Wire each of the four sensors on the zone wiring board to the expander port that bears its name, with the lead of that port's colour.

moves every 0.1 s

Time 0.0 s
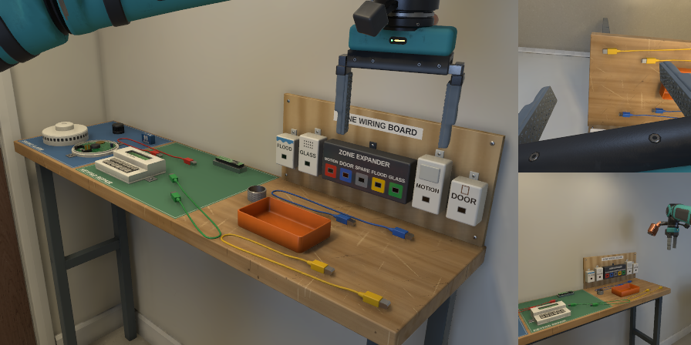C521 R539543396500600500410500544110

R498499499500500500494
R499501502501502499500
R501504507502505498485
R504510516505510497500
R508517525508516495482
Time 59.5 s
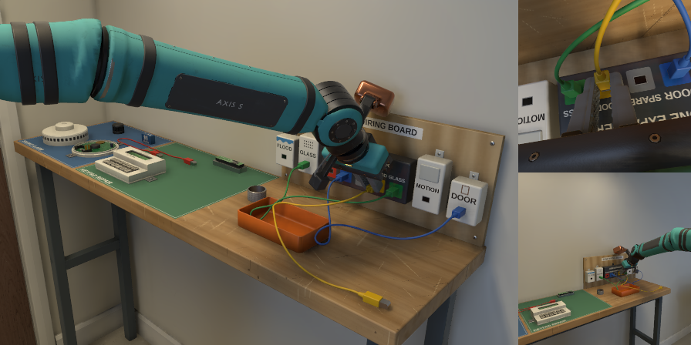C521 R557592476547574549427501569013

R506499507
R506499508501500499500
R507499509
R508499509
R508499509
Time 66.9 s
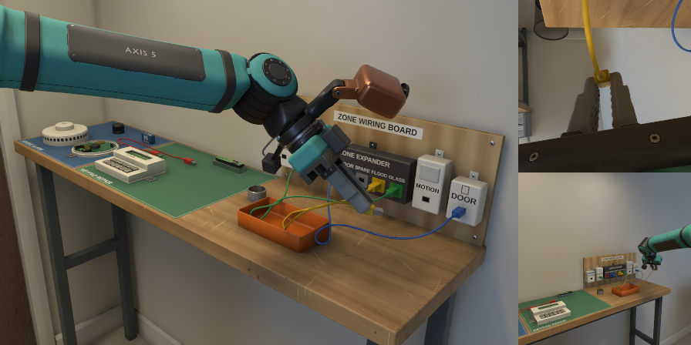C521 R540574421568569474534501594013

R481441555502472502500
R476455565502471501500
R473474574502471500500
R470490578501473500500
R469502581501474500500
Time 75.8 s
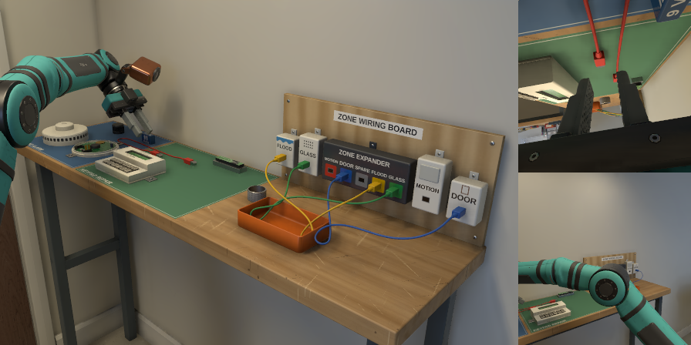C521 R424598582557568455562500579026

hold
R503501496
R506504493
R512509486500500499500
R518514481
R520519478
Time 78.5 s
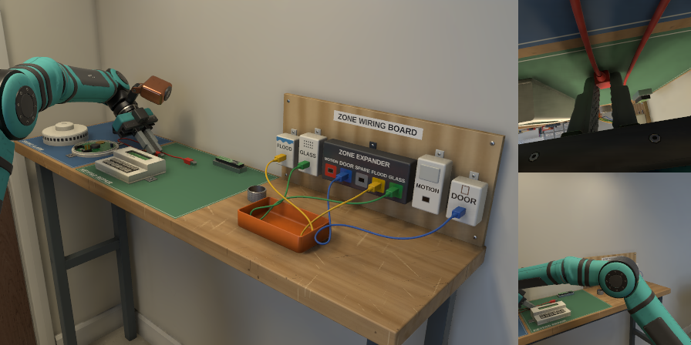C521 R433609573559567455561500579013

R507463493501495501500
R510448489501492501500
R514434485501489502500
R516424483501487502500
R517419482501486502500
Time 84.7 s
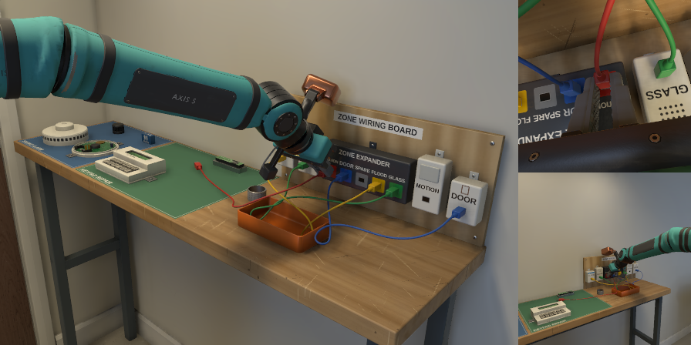C521 R536592496551567554428499569013

R505499507
R505499507
R506499507
R506499508
R506499508
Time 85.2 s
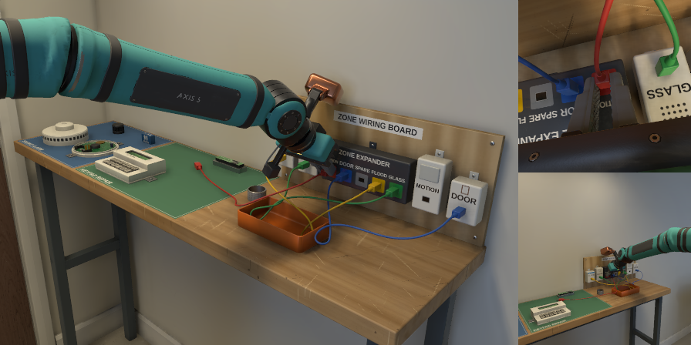C521 R537592497550568553428499569013

R508499510
R510499512
R499499500501500499500
hold
hold
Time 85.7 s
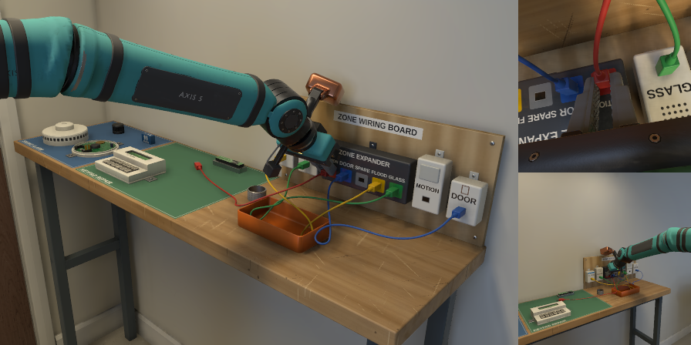C521 R538592497550568553428499569013

R498499499
hold
hold
R498499500501500499500
R498499499
hold
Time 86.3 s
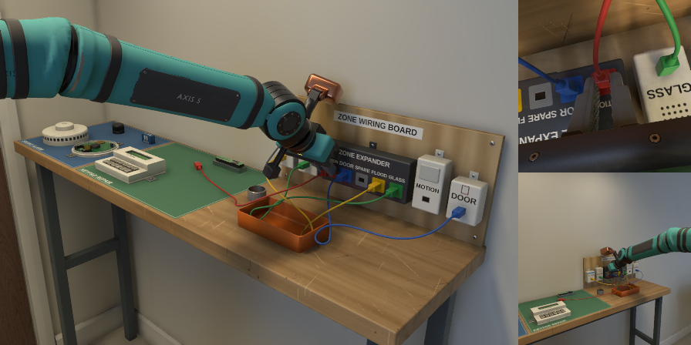C521 R538592497551567554428499569013

hold
hold
R498499499500500500510
R498499500
hold
hold
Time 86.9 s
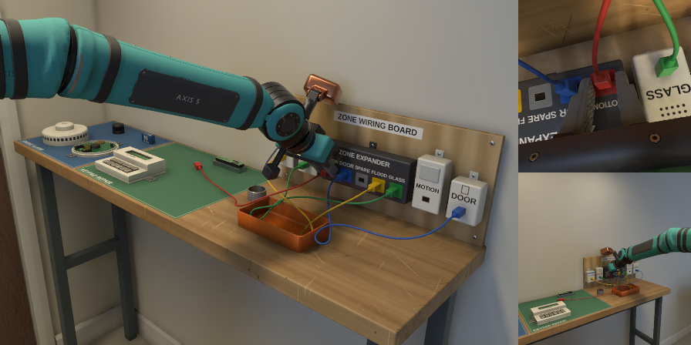C521 R537592497551567554428499569023

hold
R498497498
R496492496
R491485494499498500500
R477480495498492501500
R461478498497486502500
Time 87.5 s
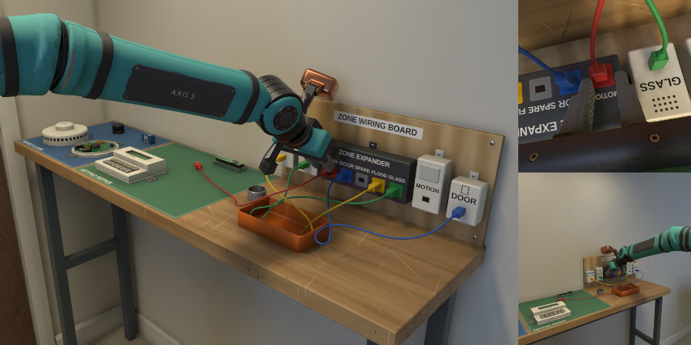C521 R534588496549568555425500566023

R444482507496478503500
R432489518496473503500
R427495532496469502500
R426500543497468502500
R428502550498467502500
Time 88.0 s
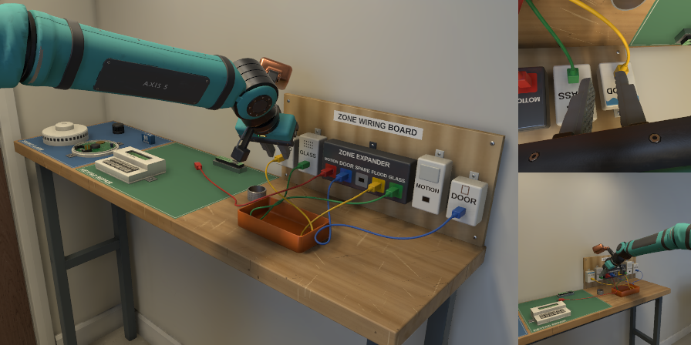C521 R510585506526572564407501536023

R429503554499468502500
R429504555500468501500
R429505556502468501500
R430507555503468501500
R432511554504468501500
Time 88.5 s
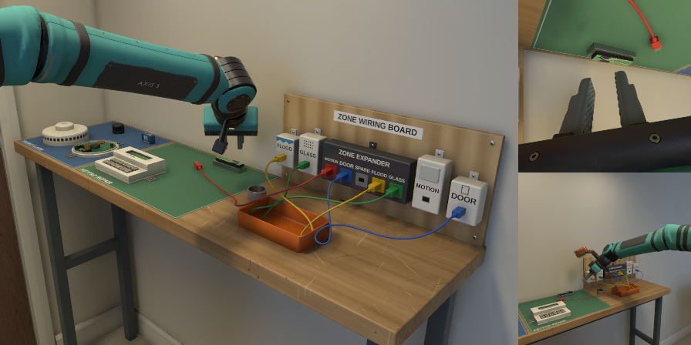C521 R484588527497572569400500496023

R438519549505471501500
R447526543505476501500
R460528532504482501500
R472524522503487501500
R484516512
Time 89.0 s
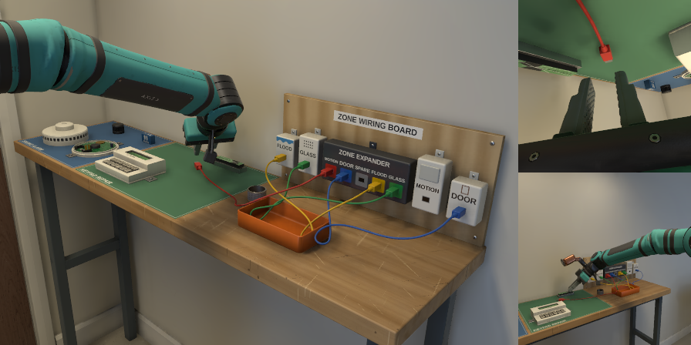C521 R467597541477569569405500469023

hold
R496502502
hold
hold
hold
R498503506501500501500
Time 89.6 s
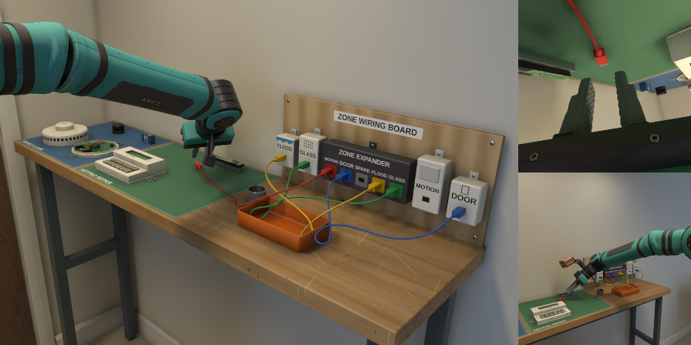C521 R466598542476568569406500467023

R496509512502500501500
R494518521504501502500
R492524525505501502500
R492525522
R494522516
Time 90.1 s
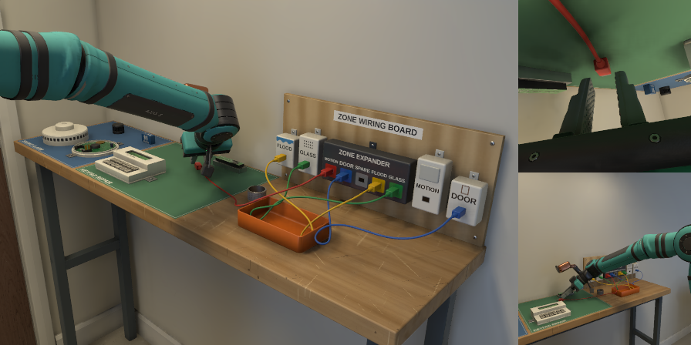C521 R464605549475565572406499467023

R496515509
R498507504501500500500
hold
R499500500501500500477
hold
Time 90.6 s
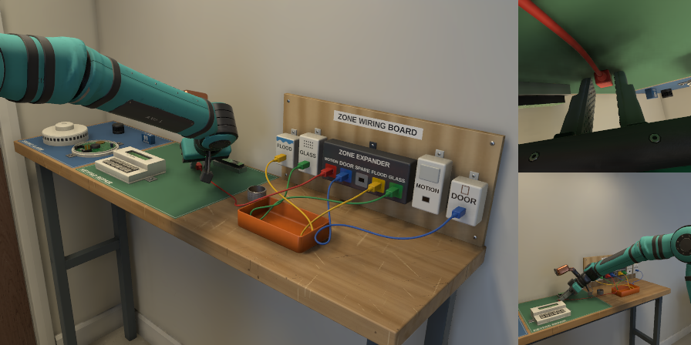C521 R463609552475564573405500467014

hold
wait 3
R499491499500501500500
R500482498500502500500
R502465494499505500500
R504450488498507500500
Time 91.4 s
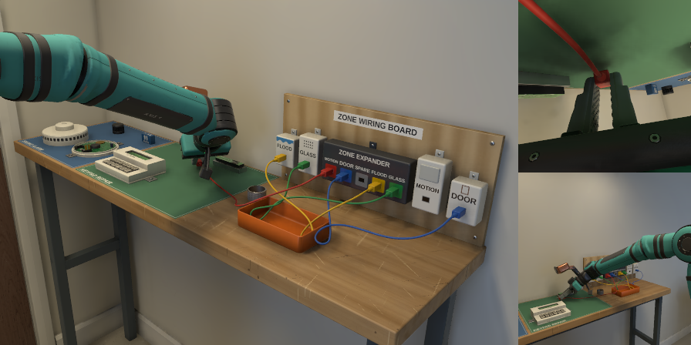C521 R463605551476564573405499469013

R506435482498510500500
R508426478498512499500
R509421476498513499500
R510420475498514499500
R516423470498515499500
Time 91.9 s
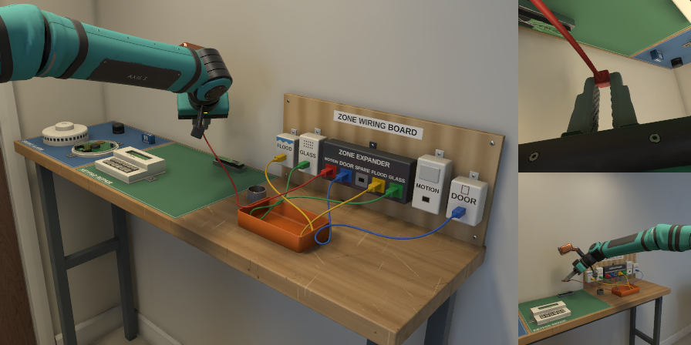C521 R467579544487566574401499483013

R523428464498515499500
R534442455498516499500
R545457448499516499500
R553475444499516499500
R559490441500516499500
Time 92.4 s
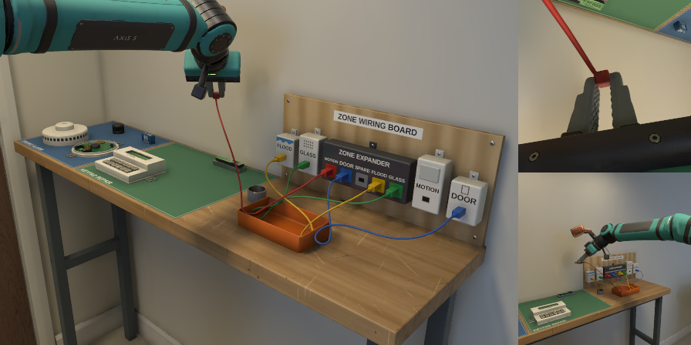C521 R480557527502567574400499504013

R561500441500515499500
R563506440500514499500
R563507440500514499500
R563509440500514499500
R563509440500514500500
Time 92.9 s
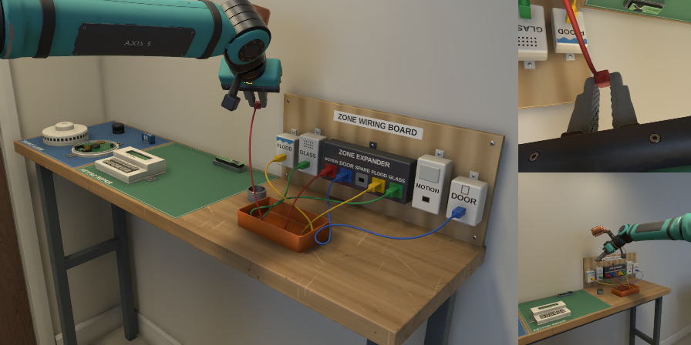C521 R503559504517567572403500523013

R563509440500514500500
R563509440500514500500
R563509440500514499500
R563509440500514499500
R563509440500514499500
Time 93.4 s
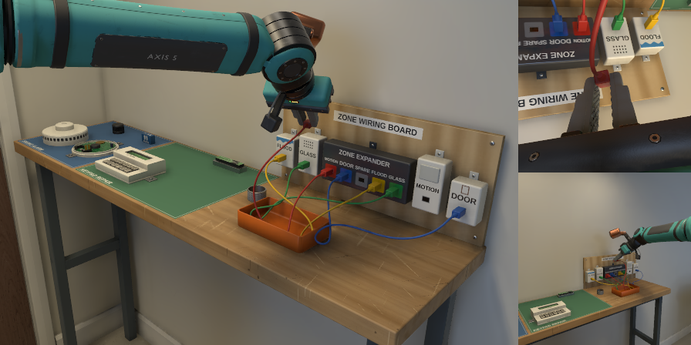C521 R527562481529567569408499540013

R563513441500514499500
R563519443500515499500
R561529446500515498500
R559538450501515498500
R555547458501515498500
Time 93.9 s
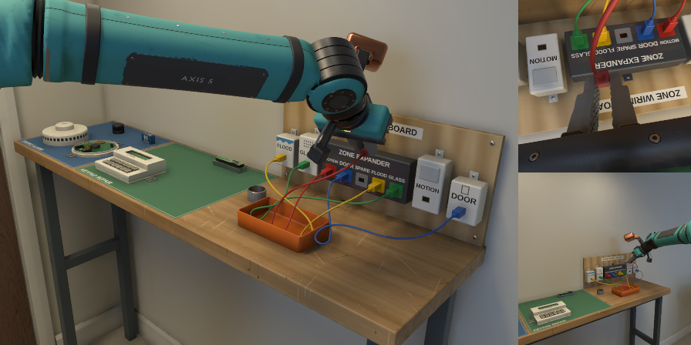C521 R551570460542566562417500556013

R551553468502514498500
R545551484501512498500
R540546498501509498500
R532534508
R524524512
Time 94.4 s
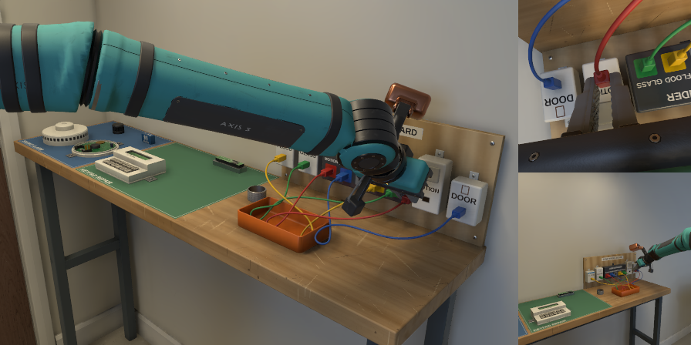C521 R568588453552564557426500568013

R515513509
R507505505500501500500
R502501502
hold
hold
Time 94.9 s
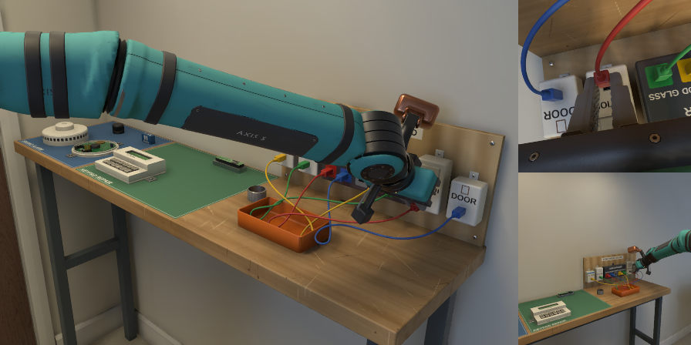C521 R572592456553564556427500569013

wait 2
R500497501
R501497502501500500500
R503497504
R504497505
R504498505
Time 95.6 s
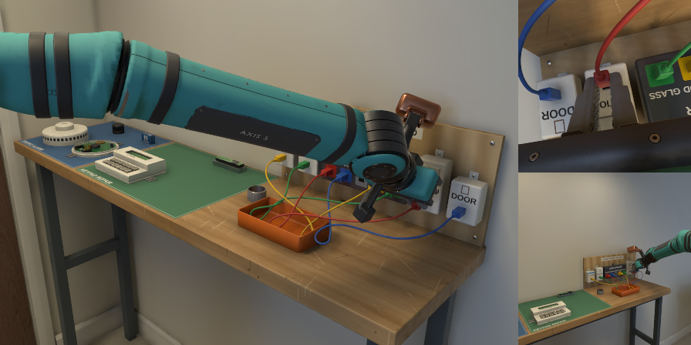C521 R573592457553564556428499569013

R504498505
R504498505
R504497505
R505498506
R505498507
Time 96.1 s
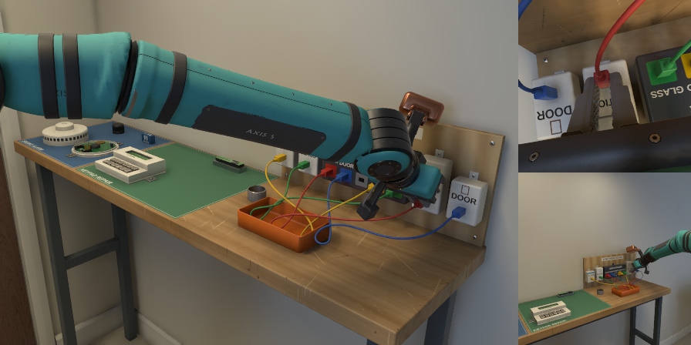C521 R575592459553564556427499569013

R505498507
R506498508
R507498509
R508498509
R508498509
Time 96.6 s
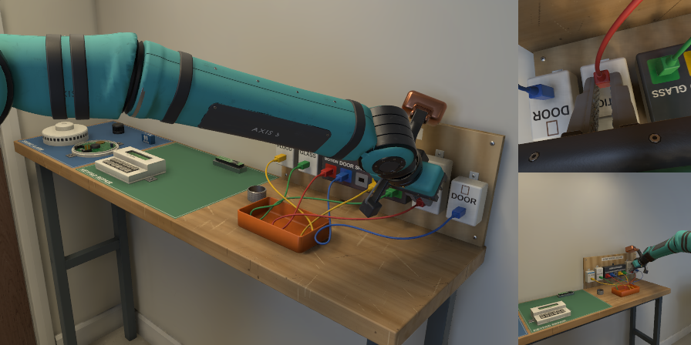C521 R576592460552565555428499569013

R509498511
R499499500500500499500
R499499500501500498500
hold
hold
